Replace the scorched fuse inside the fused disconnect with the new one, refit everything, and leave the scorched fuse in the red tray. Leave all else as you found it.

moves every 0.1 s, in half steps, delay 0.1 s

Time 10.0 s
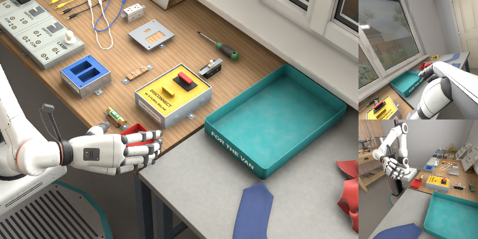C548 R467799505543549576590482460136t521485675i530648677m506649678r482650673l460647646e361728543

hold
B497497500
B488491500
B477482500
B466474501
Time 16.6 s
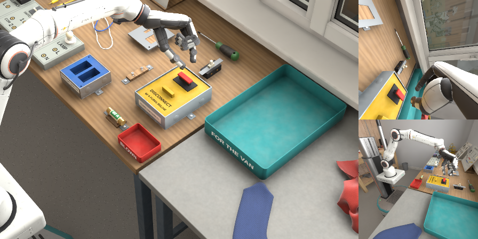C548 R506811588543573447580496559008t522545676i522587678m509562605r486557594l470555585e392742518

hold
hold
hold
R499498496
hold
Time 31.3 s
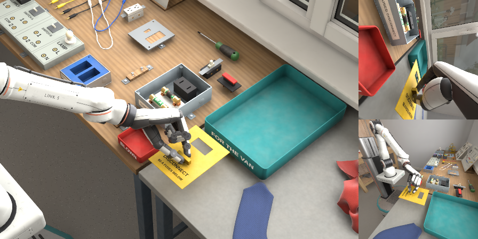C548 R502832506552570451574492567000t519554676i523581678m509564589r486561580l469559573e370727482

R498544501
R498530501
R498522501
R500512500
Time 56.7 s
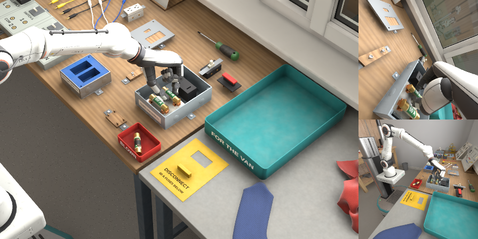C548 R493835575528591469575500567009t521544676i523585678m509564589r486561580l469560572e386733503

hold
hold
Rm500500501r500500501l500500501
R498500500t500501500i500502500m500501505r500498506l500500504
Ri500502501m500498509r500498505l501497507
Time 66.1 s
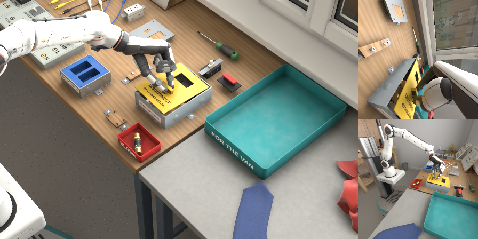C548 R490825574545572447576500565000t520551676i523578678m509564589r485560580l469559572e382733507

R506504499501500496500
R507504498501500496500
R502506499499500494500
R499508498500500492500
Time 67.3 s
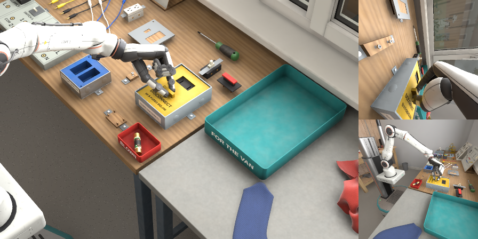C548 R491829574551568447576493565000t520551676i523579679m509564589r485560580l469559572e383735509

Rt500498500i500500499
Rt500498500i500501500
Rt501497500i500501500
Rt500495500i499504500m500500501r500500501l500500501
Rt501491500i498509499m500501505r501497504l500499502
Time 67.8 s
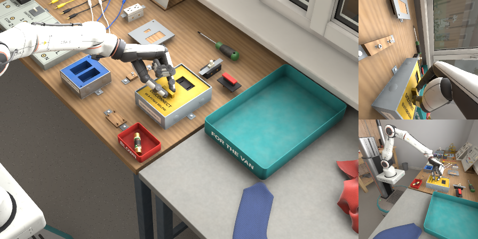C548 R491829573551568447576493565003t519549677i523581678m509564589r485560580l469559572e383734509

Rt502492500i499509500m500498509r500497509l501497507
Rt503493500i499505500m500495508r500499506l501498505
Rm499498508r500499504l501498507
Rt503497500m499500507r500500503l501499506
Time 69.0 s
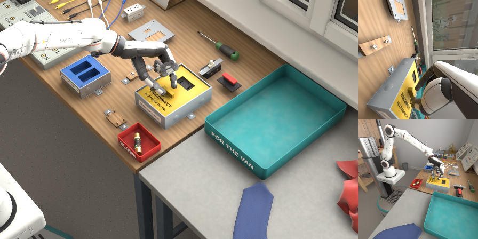C548 R492823574551568447576493565000t523551674i525579675m508562604r486557591l470556583e382734508

R570478523501504502500t499494502i498509503m500500502r500500503l501500502
R593492531503504503500t498491503i493510504m500500499r500501500l500500499
R601498535503502503500t498486505i486518506m500500504r500500503l500500503
R601496535503502503500r500500502
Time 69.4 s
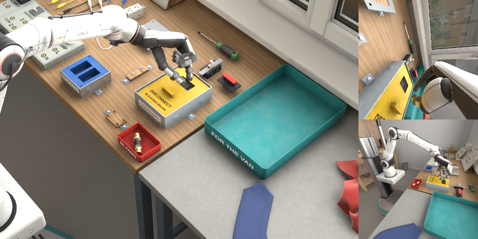C548 R508821580547570446578495562001t522550675i526582677m508562602r486558591l470556582e390739514

R603496535503502503500
R603498535504502501500
R593502531504502499500i499501500
R582506528504502499500m501500500
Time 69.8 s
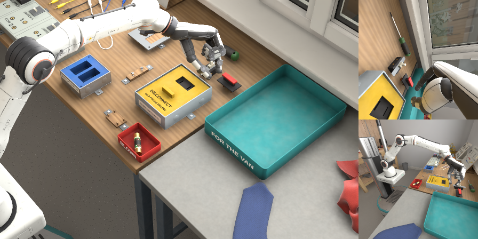C548 R529821588543572446580497560008t521545677i523588679m508561605r486557594l470556585e405753524

R565514522
R540526514502500499500
R519526505
R506512499i499499500
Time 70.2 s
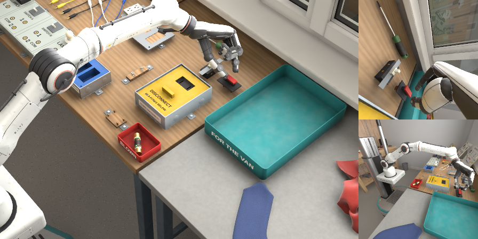C548 R541826592541574446581497558009t521545677i523588679m509561605r486557594l470556585e415769531

hold
R498498500
hold
hold
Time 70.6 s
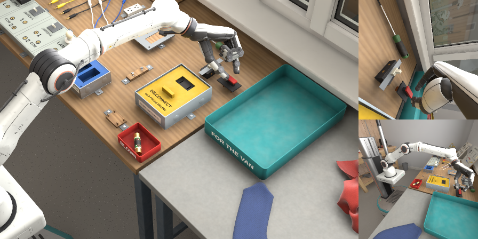C548 R541827592542573447581496559008t521545677i522588679m509561605r486557594l470556585e416769531

hold
R498498500
hold
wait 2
R500512500
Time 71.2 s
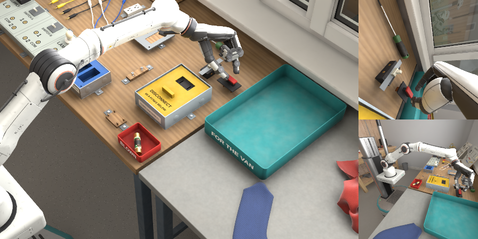C548 R541827592542573447581496559008t521545677i522588679m509561605r486557594l470556585e416769531

R502526500
R500532498
R500524498
R499518498
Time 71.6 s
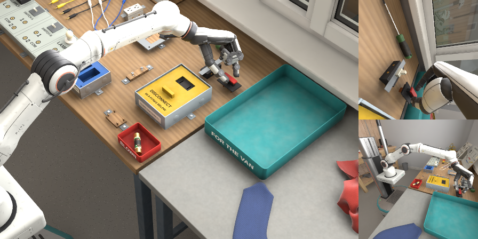C548 R541833592542573447581496559008t521545677i522588679m509561605r486557594l470556585e416771532

R499514498
R499508498
hold
Rt501500500
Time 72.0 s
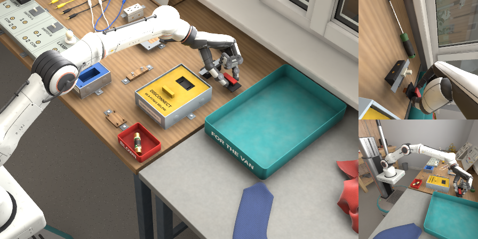C548 R541835592542573447581496559008t520545677i522588679m509561605r486557594l470556585e416771532

hold
Rt501504500i500495500
Rt501506500i501493500
Ri501492500
Rt501503500i501497499
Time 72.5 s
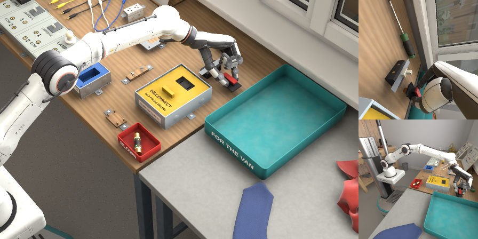C548 R541835592542573447581496559005t520547677i522585679m509561605r486557594l470556585e416771532

Rt501508498i501490497m500500499r500500499l500500499
Rt502514495i503484494m500500496r500500496l500500496
R500496498t502520493i503479492m500499495l501500496
R500482498m500500495r500500496l501501496
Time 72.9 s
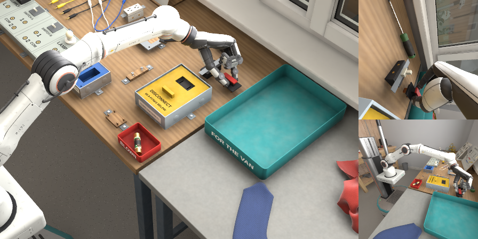C548 R541835592542573447581496559005t520547677i522584679m509562604r486557592l470556583e416771532

R497460497t502518495i503482494m500500495r500500496l501501496
R486432497500502498500t503516496i503484495m500500495r500500496
R470418495t502514496i502486496m500500496r500501496l501501497
R445430489498502500500t502516496i502484495m500500496r500501496l500501497
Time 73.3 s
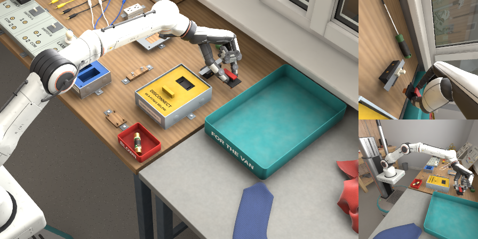C548 R541828592543573446581496558005t520546677i522583679m509562598r486557587l470557578e415769531

R422448483496502499500t502518495i503482494m500500496r500501496l500501497
R404472481496504499500t502520494i503481493m500500496r499501496l500501497
R398488479496506499500i503480493m500501496l500501497
R399500482496506499500r499502498
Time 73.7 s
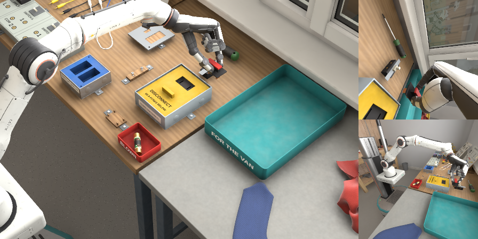C548 R522816589543571445582495557005t520546677i522583679m509562592r486558581l470558574e401750524

R408504482496504499500m500502498l500501499
R433514486
R463522491498504501500m500501499r500502499
R484520496
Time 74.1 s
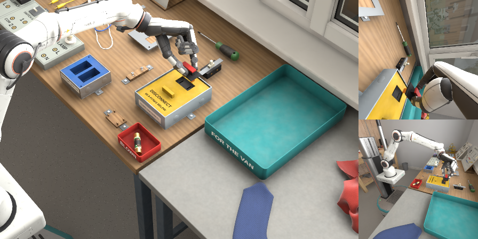C548 R506818585544570443583494556006t520546677i522583679m509564590r486560580l469559572e393744521

R495506497
hold
hold
R502502499507496506500
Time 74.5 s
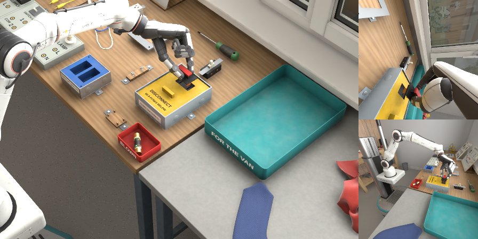C548 R504819585542570442583495555006t520546677i522583679m509564589r486561580l469560572e393744521

R502506499512492509500
R501508496511494507500
R500512498
R500512500
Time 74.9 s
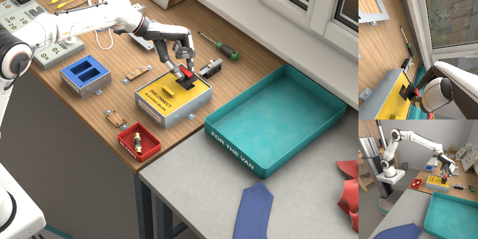C548 R505822586541575448582495558006t520546677i522583679m509564589r486561580l469560572e393742519

R499514498
R499518498
R499520498
R500512498
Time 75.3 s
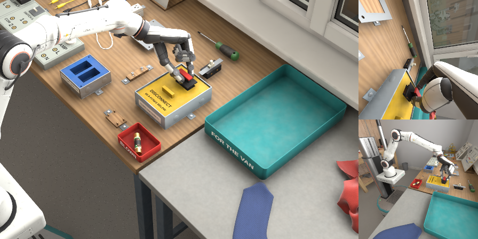C548 R505826586541575448582495558006t520546677i522583679m509564589r486561580l469560572e393743519

hold
hold
hold
hold
R499506498t503525492i504475491
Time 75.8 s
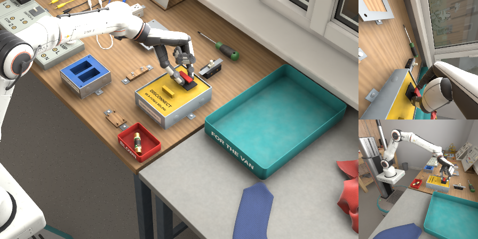C548 R505827586541575448582495558006t520546677i522583679m509564589r486561580l469560572e393743519

R501516496t505540484i507462482m500499501r500499501l501499501
R504522493t507549477i510452474
R502526490500500500500t508550476r499500500
R505534489m500500499l500501499
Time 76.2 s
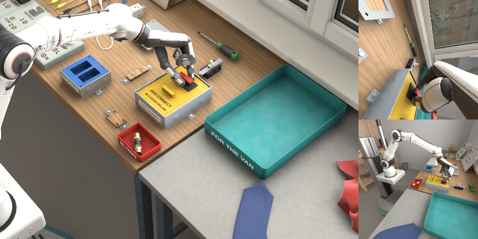C548 R505828586542574448581494558005t518546677i522583679m509563590r486560581l469559573e394744520

R505540487
Rr500501499
R506540485
hold
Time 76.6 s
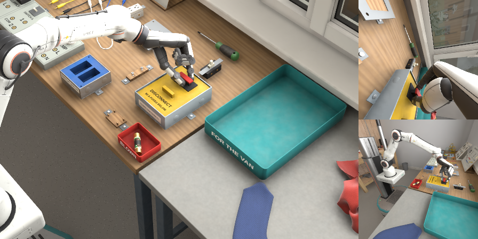C548 R505828586544574449581492558005t518547677i522583679m510564589r485561580l469560572e394744520

hold
R505528489
R502514492
R501502494
R499492496
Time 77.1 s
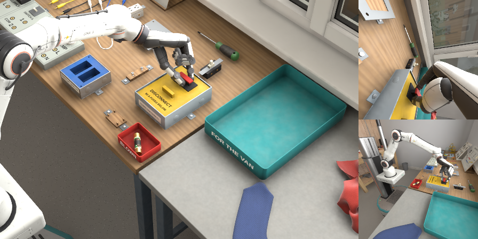C548 R505828586543574449581494558005t519546677i522582679m510564589r485561580l469560572e393744520

R499490496
hold
hold
R497496495t507545480i509457477m500500501r500500501l501499501
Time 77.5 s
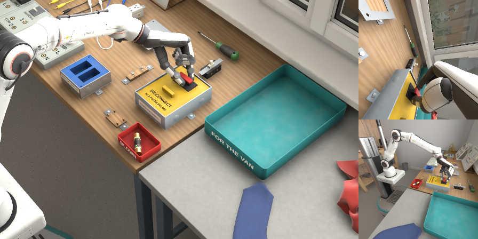C548 R505828586543575449581494559005t520546677i523582679m510564589r485561580l469560572e393743519

R497500495500500500500t504524491i504479490m500497505r500498506l502497504
Rt502498498i500505498m499500508r501495508l501498506
Rt502488500i499515499m499499509r500498506l501498507
Rt501486500i498516499
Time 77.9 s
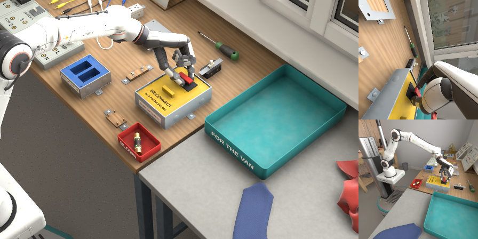C548 R505828585543575450580494559006t521546676i523585677m509562596r486557586l469557577e393743519

Rt500486501i498513501m500500503r500500503l500499502
Rt500492500i499503500m500500503l500500502
Rt500499500m500500503r500500503l500500502
Rt500503500i500498500m500500503r500500503l500500502
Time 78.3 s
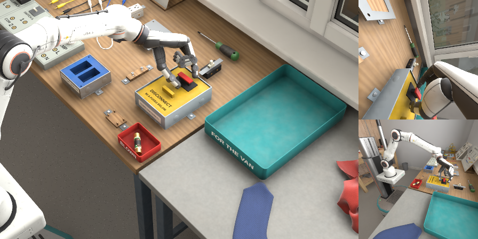C548 R505828585543575449581494559028t521531676i521600678m509562602r486557590l469556582e393743519

Rm500500503r500500503l500500502
R500496498m500500503r500500503l501500502
R500482498
R499466498l501499501
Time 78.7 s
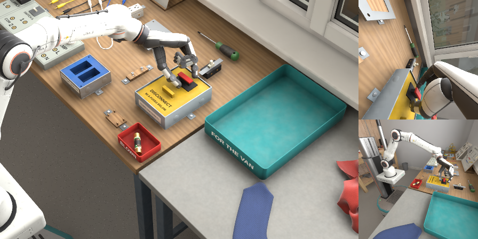C548 R505828585542575449581494559025t521534676i521599678m509561605r486557594l470556584e393743519

R496450499
R492442498
R476432498
R457424498
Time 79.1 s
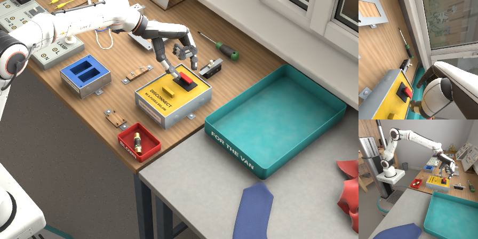C548 R504817585543575449581494559025t521534676i521599678m509561605r486557594l470555585e391741517

R437430497
R425444496
R418454497
R423462496
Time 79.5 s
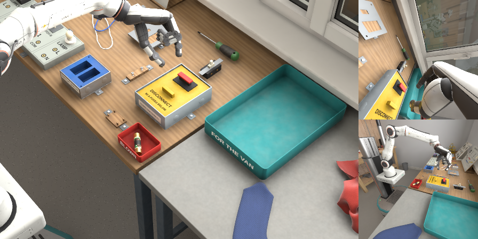C548 R490803585543575450580493559025t521534676i521599678m509561605r486557594l470555585e383735511

R441474496
R462482497
R482492498
hold
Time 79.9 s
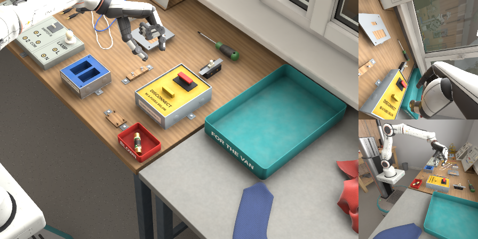C548 R478798585543575450580493559025t521534676i521599678m509561605r486557594l470555585e377732506

hold
hold
R499498498
hold
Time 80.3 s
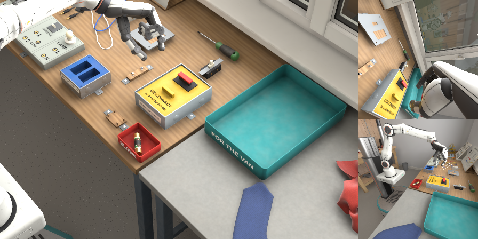C548 R478798585543575449581494559025t521534676i521599678m509561605r486557594l470555585e377732506

hold
hold
hold
hold
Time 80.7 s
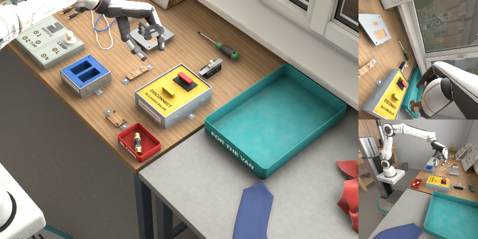C548 R478798585543575449581494559025t521534676i521599678m509561605r486557594l470555585e377732506

hold
hold
hold
hold
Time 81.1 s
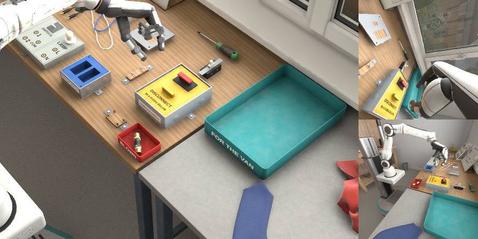C548 R478798585543575449581494559025t521534676i521599678m509561605r486557594l470555585e377732506

done
